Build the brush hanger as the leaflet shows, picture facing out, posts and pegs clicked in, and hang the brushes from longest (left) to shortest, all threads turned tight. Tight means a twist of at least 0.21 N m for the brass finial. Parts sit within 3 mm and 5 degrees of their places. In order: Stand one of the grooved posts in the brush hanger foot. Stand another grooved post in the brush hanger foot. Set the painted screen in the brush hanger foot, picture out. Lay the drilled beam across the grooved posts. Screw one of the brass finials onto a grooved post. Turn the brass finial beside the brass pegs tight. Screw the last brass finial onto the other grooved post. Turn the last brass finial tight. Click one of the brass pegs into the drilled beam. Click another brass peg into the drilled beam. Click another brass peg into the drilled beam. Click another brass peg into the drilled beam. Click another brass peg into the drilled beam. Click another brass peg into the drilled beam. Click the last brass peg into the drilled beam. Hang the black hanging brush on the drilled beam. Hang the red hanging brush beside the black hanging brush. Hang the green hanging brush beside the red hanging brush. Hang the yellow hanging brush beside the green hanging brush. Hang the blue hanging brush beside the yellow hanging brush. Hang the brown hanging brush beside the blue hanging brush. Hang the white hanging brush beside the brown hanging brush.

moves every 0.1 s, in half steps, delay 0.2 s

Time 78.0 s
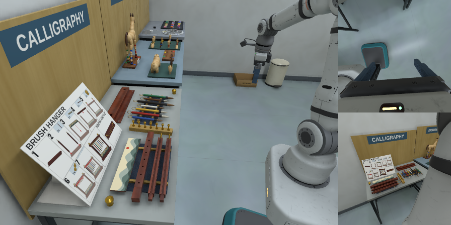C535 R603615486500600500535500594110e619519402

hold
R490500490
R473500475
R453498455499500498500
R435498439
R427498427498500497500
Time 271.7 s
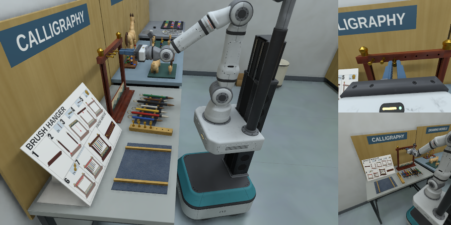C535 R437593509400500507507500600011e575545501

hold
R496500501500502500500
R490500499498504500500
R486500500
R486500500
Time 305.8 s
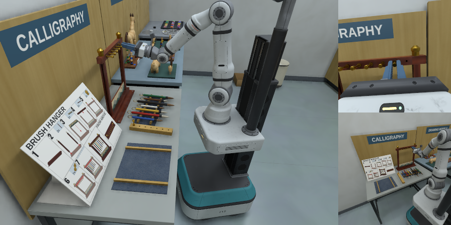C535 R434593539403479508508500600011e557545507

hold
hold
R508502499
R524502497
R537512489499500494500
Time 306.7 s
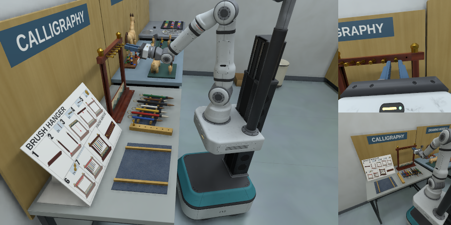C535 R441598534401488507507501600020e565545504

R508570442494496460500
R504568441494496460500
R502566439494494458500
R503564437496494458500
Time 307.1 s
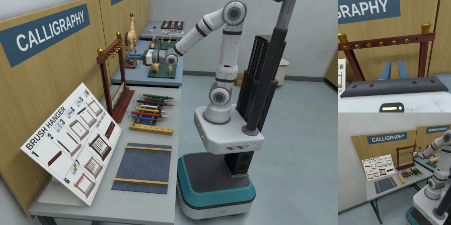C535 R444610525401511505505503600020e571544501

R503562437496494458500
R503562435496494460500
R505560435496496460500
R507560432496496458500
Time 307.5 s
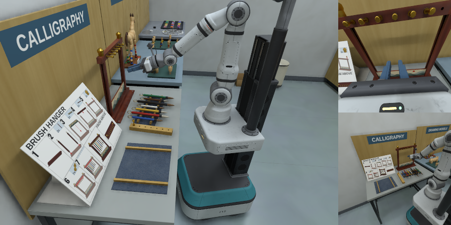C535 R444623512408539501503505600020e572544501

R506558430496496458500
R508558430496498460500
R510558428498498460500
R514558425500498460500
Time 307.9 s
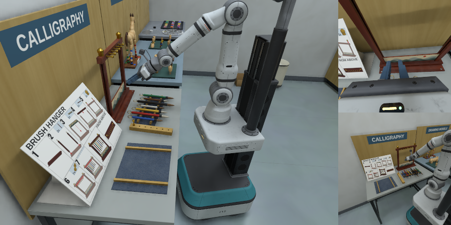C535 R446636497424565497502507600020e566544501

R516558423500498458500
R517558423500500458500
R519554423500500460500
R521554422502500459500
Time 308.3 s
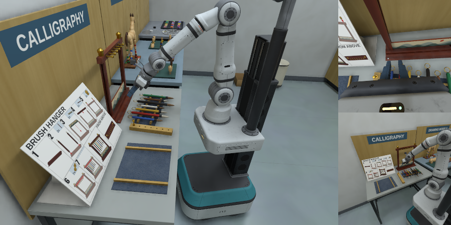C535 R449648482446584498504505600020e556545499

R523554420502502459500
R522548426503502463500
R520540439504502469500
R515524460501502480500
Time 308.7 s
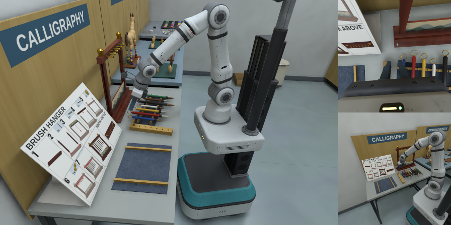C535 R453657468468595500506502600020e542549492

R507512481
hold
hold
hold
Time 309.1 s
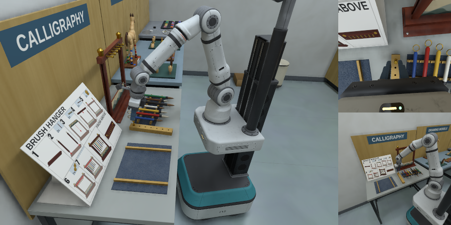C535 R455662461480598501507500600020e538551489

hold
hold
R498512502
R499524504
R501532504
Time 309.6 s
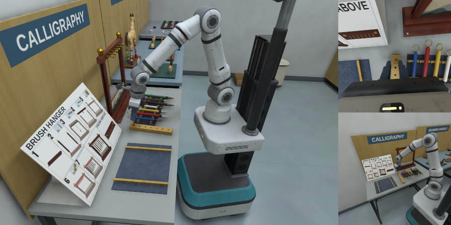C535 R455662462479598501507500600020e538551489

R503526504
R502516502
hold
hold
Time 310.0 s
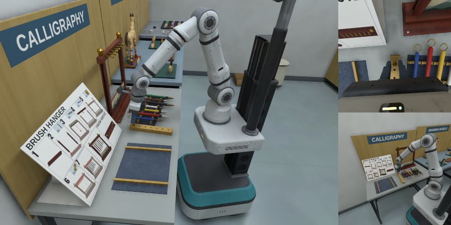C535 R455668462479598501507500600020e535552488

hold
R500500500500500500480
hold
hold
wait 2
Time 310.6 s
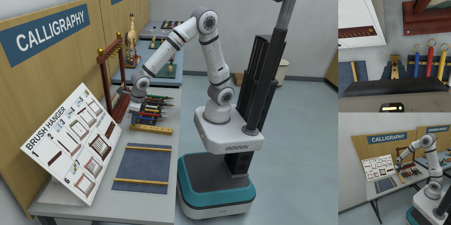C535 R455668462479598501507500600011e535552488

hold
R500494500
R498484500
R495468509501498504500
R491456523499498510500
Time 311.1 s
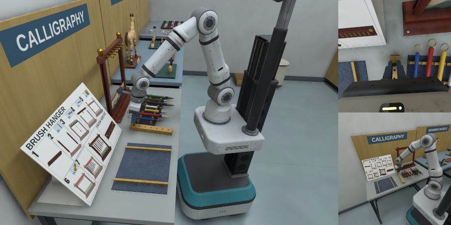C535 R455667462479598501507500600011e535552488

R486450544499500518500
R479450568498500529500
R475452582499500536500
R474452588500500540500
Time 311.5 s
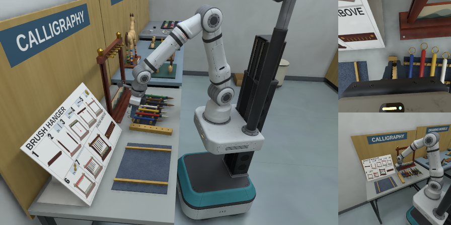C535 R453659468471596500506502600011e544548493

R476452588500500540500
R478450588502500540500
R480448588502500540500
R482448585502502540500
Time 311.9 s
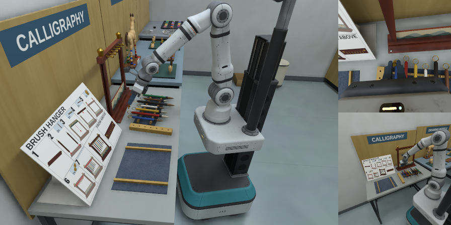C535 R448649486446584499505504600011e555545499

R484448585502502540500
R487446583504502540500
R490442584504504540500
R492440584504504540500
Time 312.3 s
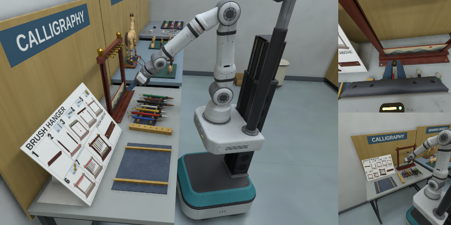C535 R444639502425566500504505600011e564545502

R495440581504504540500
R497440579504504540500
R499440577506506540500
R499436577506506540500
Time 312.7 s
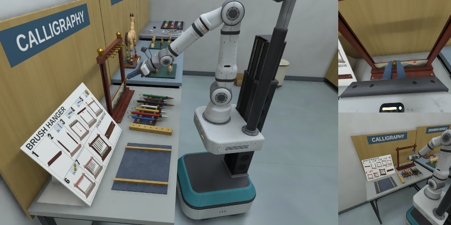C535 R443626520409540503505504600011e567544502

R502434572506504540500
R504432570504504542500
R503428564504502542500
R502424560504502540500
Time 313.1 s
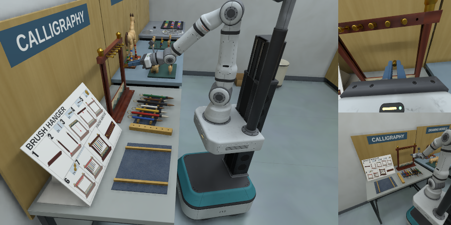C535 R443613535401514507507502600011e566544503

R499424553505500538500
R496428543505500536500
R488444530504500528500
R482466519502500518500
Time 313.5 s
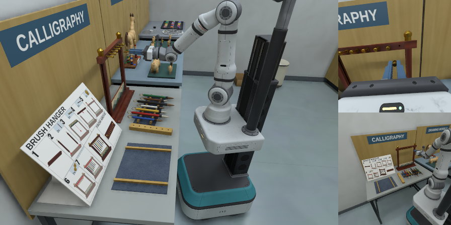C535 R443598546401487507507501600011e562545506

R483484508
R488496502
hold
hold
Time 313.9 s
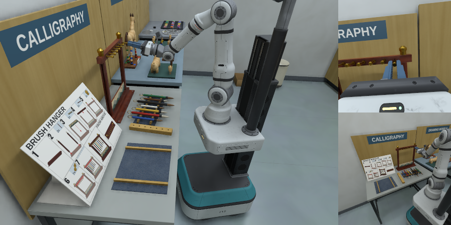C535 R440593548402480507507500600011e558545508

hold
R496498501500498502500
R490498501
R486500504
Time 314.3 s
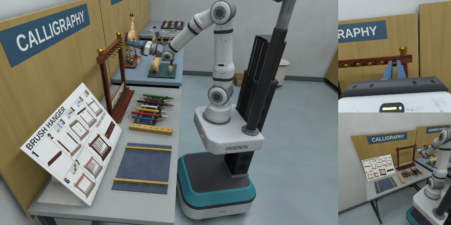C535 R439593548402479506506500600011e558545509

R488500502
R492500501
hold
hold
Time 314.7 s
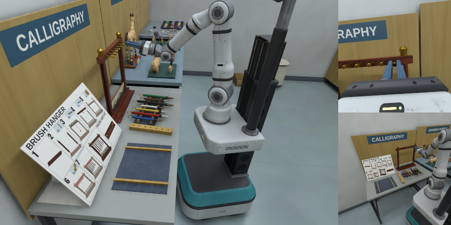C535 R437593548402479505506500600011e556546510

hold
R494500501
R488500502
R480500503
R474500502
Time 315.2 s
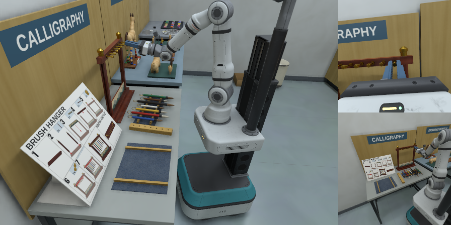C535 R437593548402479506506500600011e556546510

R474500502
R474500502
hold
R480500501
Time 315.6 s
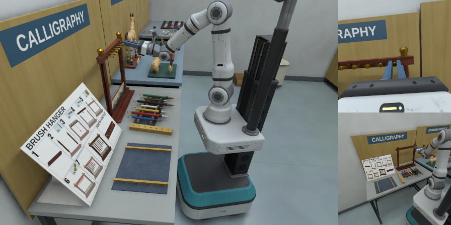C535 R435593549403478506506500600011e554546511

R490502499
R496502501
hold
hold
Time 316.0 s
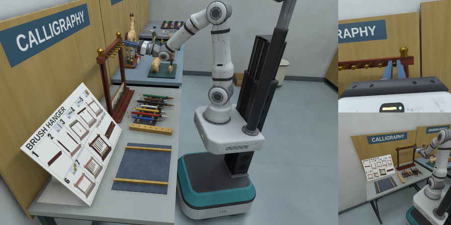C535 R435593549403478506506500600011e554546510

R496500501500500498510
R496500501500500500509
hold
hold
R504500499
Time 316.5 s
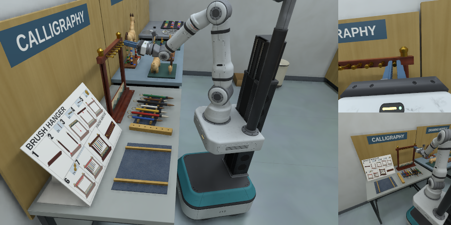C535 R434593549403478506506500600020e554546511

R524504497
R542506498
R540498511
R519492524
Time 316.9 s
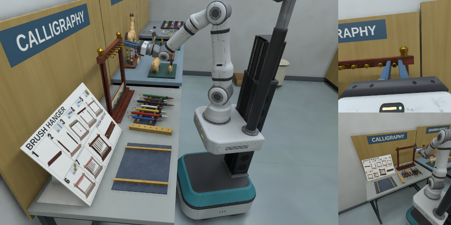C535 R437594548403478506506500600020e556546510

R497492521
R485496508
R478498501
R476496501
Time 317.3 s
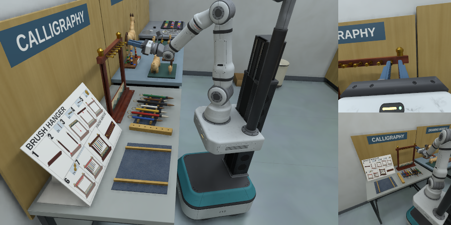C535 R440593552403478506506500600020e557546510

R476496501
R470498502
hold
hold
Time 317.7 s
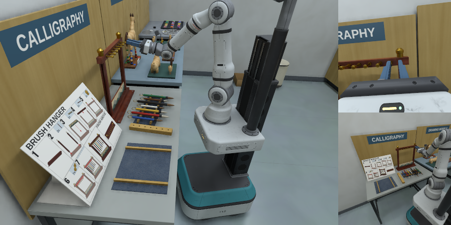C535 R439592552403478505505500600020e555546511

hold
R488500502500502500506
R500502500
R516508496499502496500
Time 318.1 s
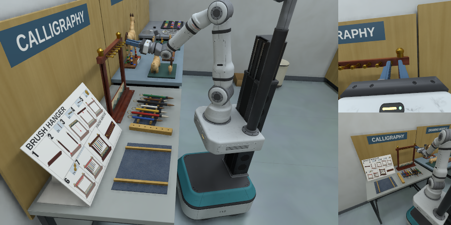C535 R438592552402479505505500600022e555546511

R531520488499502490500
R532538481498506482500
R519558477496508474500
R504572473497508466500
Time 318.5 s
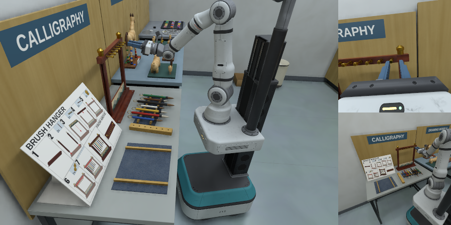C535 R442596550401485507507500600026e560545508

R502576471497508462500
R502578469497508462500
R504578469497508462500
R506578471494506460500
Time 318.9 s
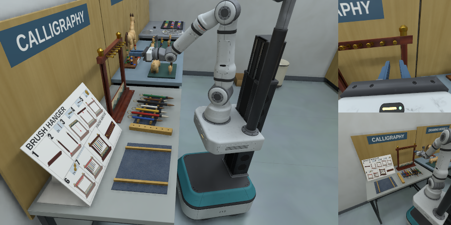C535 R443613544402512514514500599026e563545505

R508576471494506460500
R510576470494506460500
R512576470496504460500
R514572470494504460500
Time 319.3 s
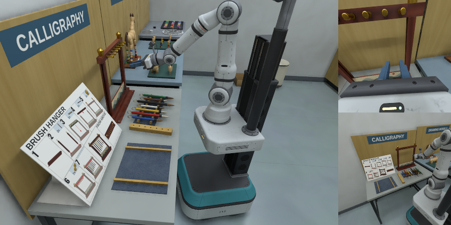C535 R444627538408535517517499598026e564545504

R514570470495504462500
R516570470493502463500
R518570471492500461500
R520566471492500461500
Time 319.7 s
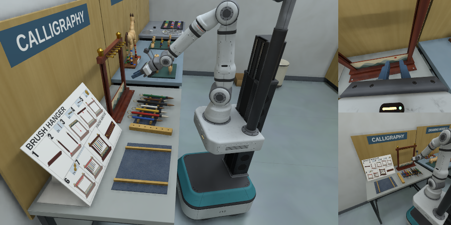C535 R447641532421559517519498598026e561545504

R520564471492502461500
R522562471491500463500
R522558471489500465500
R520550471490498469500
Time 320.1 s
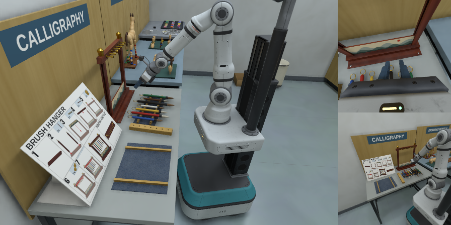C535 R452654527439578514520498598026e555546505

R515536478492498475500
R511520488
R503506495497500494500
hold
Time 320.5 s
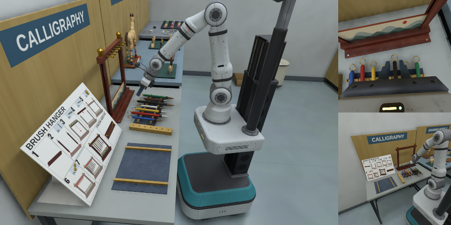C535 R455662523453588509518500598026e549547505

R498500500500500500500
hold
hold
hold
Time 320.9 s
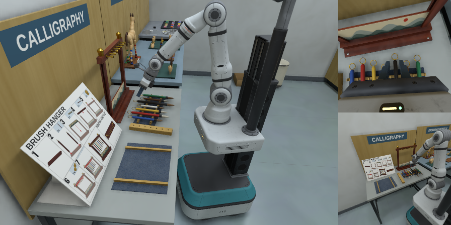C535 R455662522454588509518500598026e549547505

R498516500
R498534500
R496550501
R496550501
R498544500
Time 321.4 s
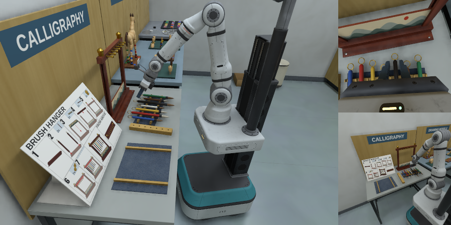C535 R454667522454588509518500598026e544548506

R500534500
R502520500
hold
hold
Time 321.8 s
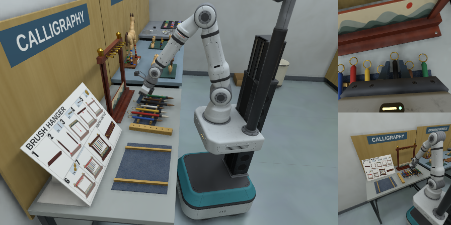C535 R454675522454588509518500598026e538550507

hold
R500498500500500498474
hold
hold
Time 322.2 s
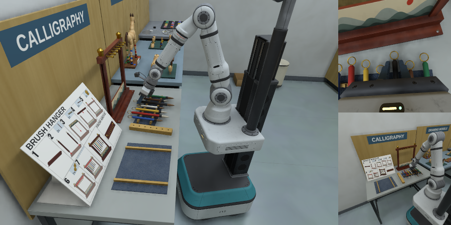C535 R454675522455589509518500598022e537550507

hold
hold
hold
R500492500
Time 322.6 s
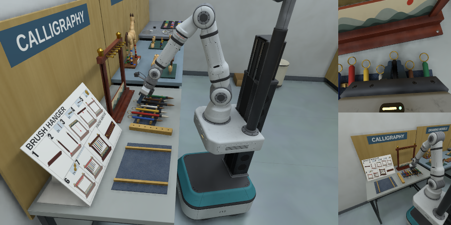C535 R454675522455589508518500598013e538550507

R498478502
R496458499501500504500
R491438493500500512500
R486426484501498520500
R479422479502498530500
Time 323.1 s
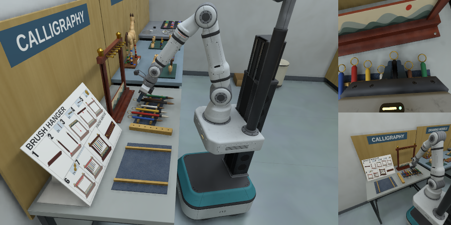C535 R453670522453588509518500598013e544548506

R474424473503498536500
R474426469504496540500
R474428469504496542500
R473428467504496542500
